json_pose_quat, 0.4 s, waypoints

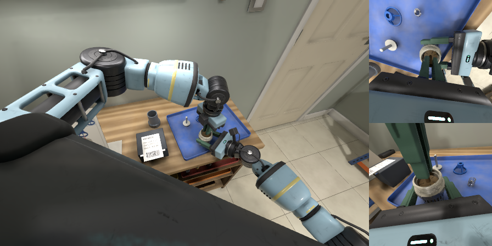R 496 87 48, 27 93 -25, 96 -27 0, 60. L 493 76 102, 0 2 -100, -57 -82 -1, 8. Base. Head 23 52. Camera 139 29 585, 57 24 -78, 39 -92 0
{"right": {"position": [0.496, 0.087, 0.048], "rotation": [0.370, -0.631, -0.475, -0.489], "gripper": 0.060}, "left": {"position": [0.493, 0.076, 0.102], "rotation": [0.009, -0.955, 0.296, 0.004], "gripper": 0.008}, "base": [0.000, 0.000, 0.000], "head": [0.400, 0.900]}

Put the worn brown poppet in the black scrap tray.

{"right": {"position": [0.495, 0.087, 0.048], "rotation": [0.371, -0.630, -0.475, -0.490], "gripper": 0.050}, "left": {"position": [0.492, 0.076, 0.116], "gripper": 0.007}, "head": [0.399, 0.898]}
